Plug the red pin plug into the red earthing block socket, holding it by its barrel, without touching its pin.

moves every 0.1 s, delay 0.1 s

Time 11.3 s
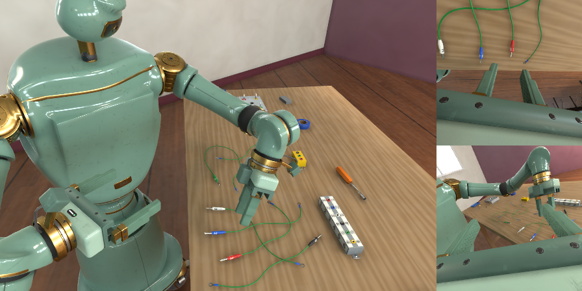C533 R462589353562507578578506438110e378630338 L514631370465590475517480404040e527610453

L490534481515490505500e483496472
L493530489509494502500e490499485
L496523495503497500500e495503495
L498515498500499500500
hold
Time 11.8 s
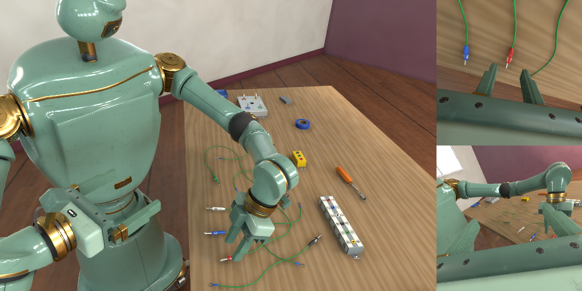C533 R462589353562507578578506438110e378630338 L509646363461591488530500404040e519608439

hold
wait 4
L500499501
hold
hold
L499500501500500500488
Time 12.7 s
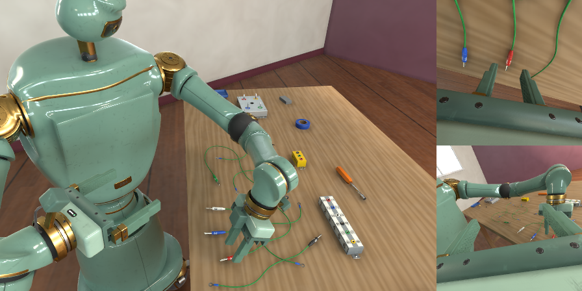C533 R462589353562507578578506438110e378630338 L509647363461591488530500404040e519609439

L501505502500499500500
L502510504500498500485
L502512504500498500500
L501511502
L500507501
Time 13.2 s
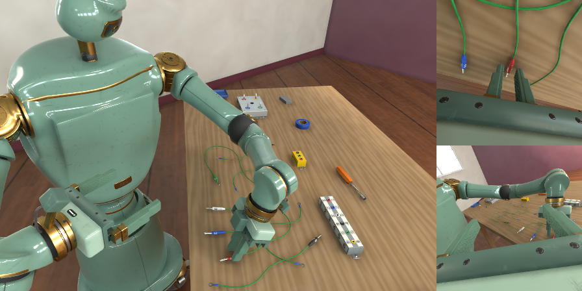C533 R462589353562507578578506438110e378630338 L510651364461591487532500405020e519611441

L499504501
hold
L500500500
L500499500500499500480
hold
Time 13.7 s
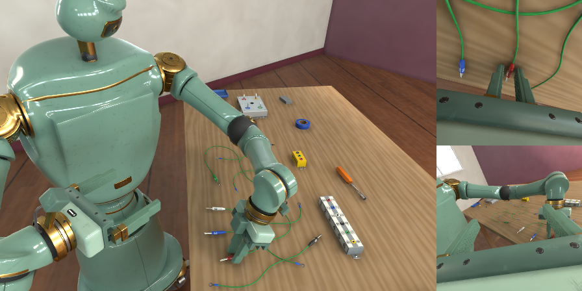C533 R462589353562507578578506438110e378630338 L510653364461591487532500405018e519612441

hold
hold
hold
hold
L499487500
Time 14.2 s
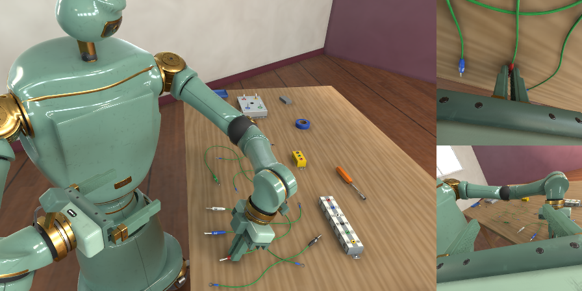C533 R462589353562507578578506438110e378630338 L510653364462591487533500405007e519612441

L497472500499501500500
L495457499496505497500
L493449499492509494500
L490445499489513490500
L488445498488516488500
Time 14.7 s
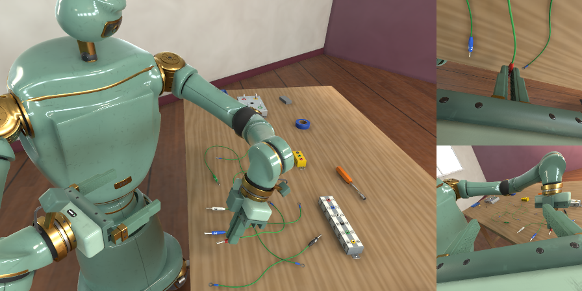C533 R462589353562507578578506438110e378630338 L508634363466592483524490403007e522605441

L487445498487518486500
L487446498487520486500e504471496
L488447500488521485500e502470496
L490451502488521485500
L497460508489521484500
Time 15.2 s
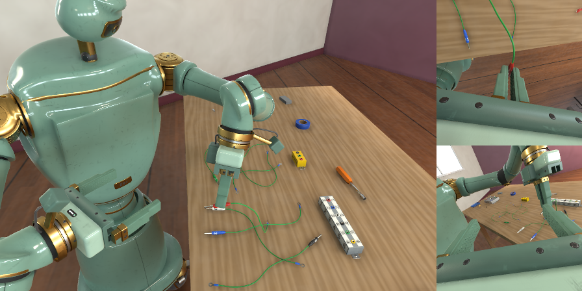C533 R462589353562507578578506438110e378630338 L502606362483594470484467407007e525590440

L505471516489522484500
L516485526490522485500
L524496534490523485500
R500499501 L530506539491522485500
L533511541492521486500
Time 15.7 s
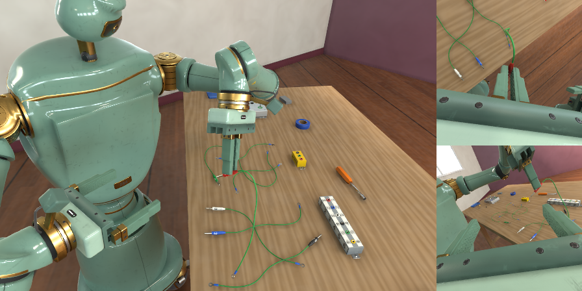C533 R462589353562507578578506438110e378629338 L508596374495589456439462430007e532583453

L534514542492520488500
L534515542492519489500
L534515541492518489500
L533515540492517489500
L533515540492516490500
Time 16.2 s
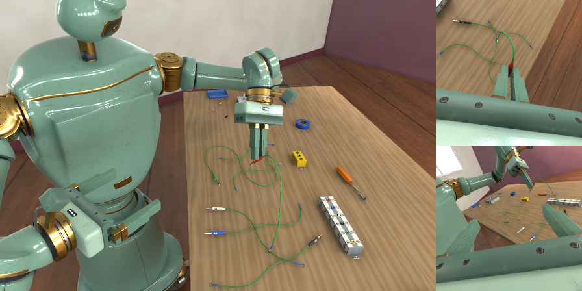C533 R462589353562507578578506438110e378629338 L526604396497583444412471462007e538592486

L534516541491515491500
L534516541490513491500
L533516540489511492500
L531515538489508493500
L529514535489506494500
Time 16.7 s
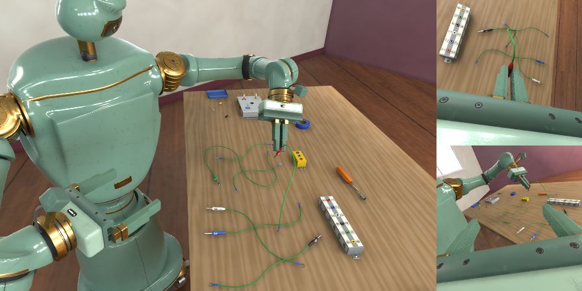C533 R462589353562507578578506438110e378629338 L544612418495572431402483489007e528591520

L525512530489503494500
L522512526489501495500
L519512524489500495500
L518513523489498495500
L516513520490497495500
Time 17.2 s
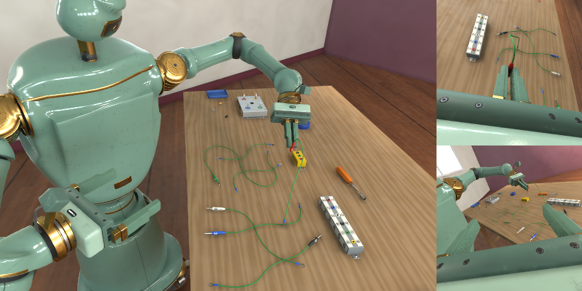C533 R462589353562507578578506438110e378629338 L556619432499558418400493496007e518575535

L514514518490496496500
L511515516490495496500
L510515516491494496500
L511518518494496497500
L512521519497498499500
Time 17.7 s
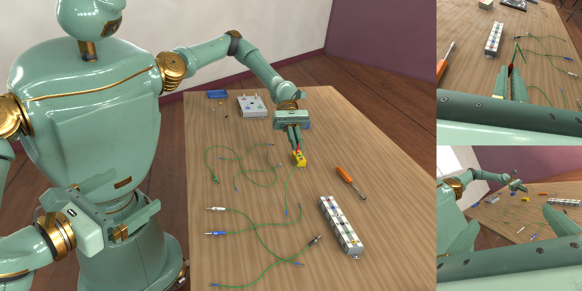C533 R462589353562507578578506438110e378629338 L563627442510542410401499488007e513575540

L510520516
L507515513
L504508507
hold
hold
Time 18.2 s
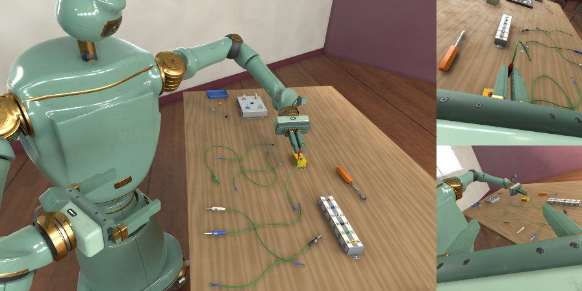C533 R462589353562507578578506438110e378629338 L567635448511540409401499487007e514578540

hold
hold
hold
L504500507499500499500
L508500514499500498500
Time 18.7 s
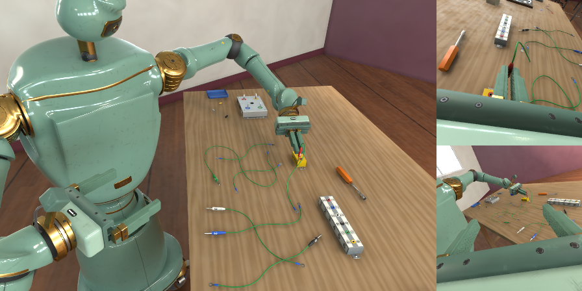C533 R462589353562507578578506438110e378629338 L567635448511541409401500487007e514578540

L510502517
L510503516
L507504511
L503505506
L501506502
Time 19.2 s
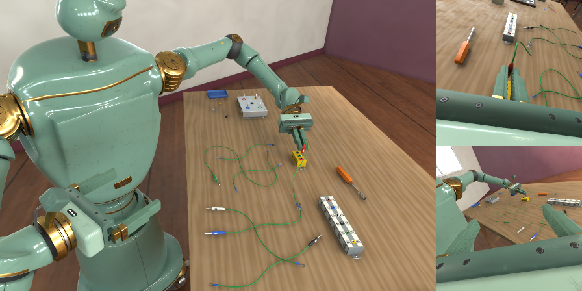C533 R462589353562507578578506438110e378629338 L572636456512540409401501487007e514578540

L500506501
L500505500
L499505500
hold
hold
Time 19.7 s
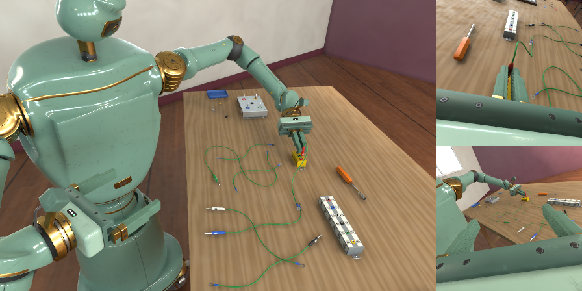C533 R462589353562507578578506438110e378629338 L572639456512539409401501487007e515579539

L500501501
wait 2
L500505501
L499510501
L499513501
L499512500
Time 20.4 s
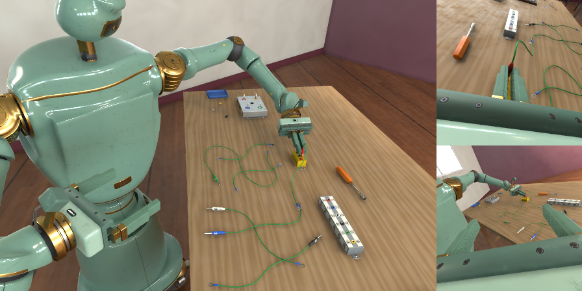C533 R462589353562507578578506438110e378629338 L572641456512539409401501487007e515580539

L499513500
L499513500502501501500
L498511500
L499510500
L499507500
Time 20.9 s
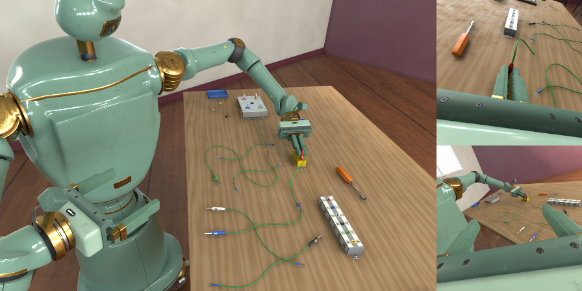C533 R461589353562507578578506438110e378629339 L572642456512537408401501487007e516581538

L499503501
hold
L500502501
hold
hold
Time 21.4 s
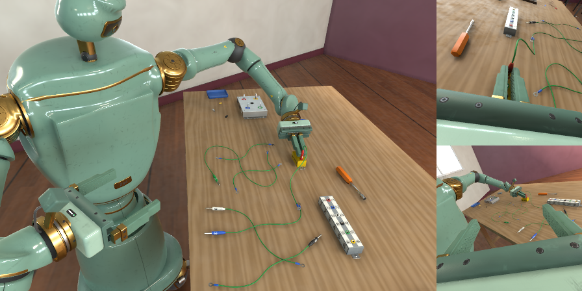C533 R462589353562507578578506438110e378629338 L572642456512538408401501488007e516581538

L499500501
L499499501
L499498501
hold
hold
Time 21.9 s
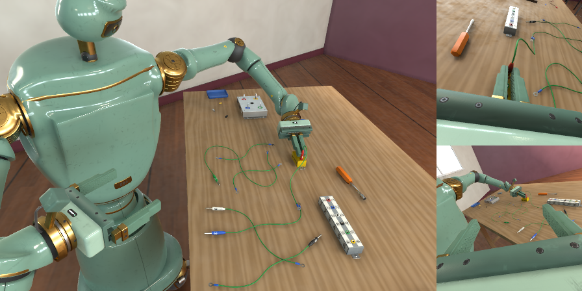C533 R462589353562507578578506438110e378629338 L572642456512539409401501488007e516580538

L499499500
hold
hold
L499499501
L499499501500500500515
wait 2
L500500500
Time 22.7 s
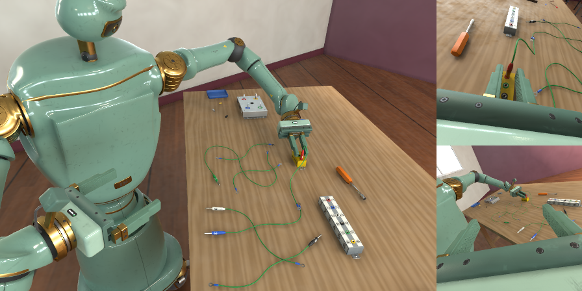C533 R462589353562507578578506438110e378629338 L572642456512539409401501488022e516580538

L500499502500500500523
L499495508
L498490514
L497484520
L497478523
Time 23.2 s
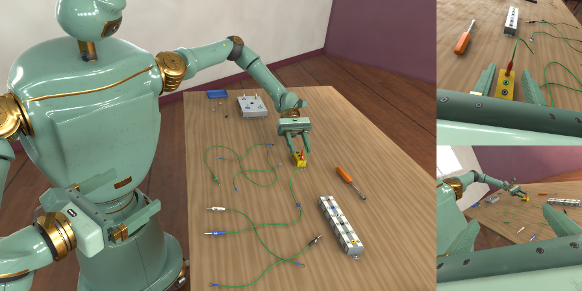C533 R462589353562507578578506438110e378629338 L572640459512539409401501488045e514579540

L498472524
L498469522
L498471518
L498476514
L499482511
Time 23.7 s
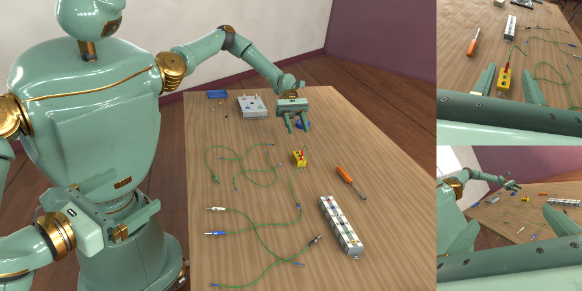C533 R462589353562507578578506438110e378629338 L570627470512540409401501487045e506570545

L499488507
L499493503
hold
hold
L500500500
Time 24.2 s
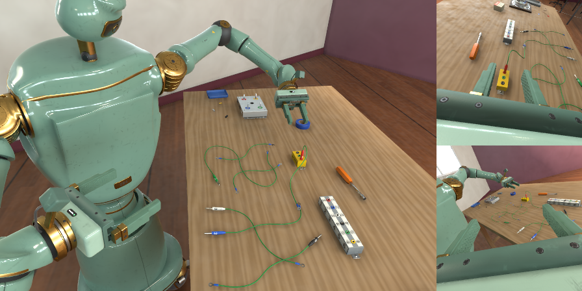C533 R462589353562507578578506438110e378629338 L570621474512540409401501488045e503567547

hold
hold
hold
hold
hold
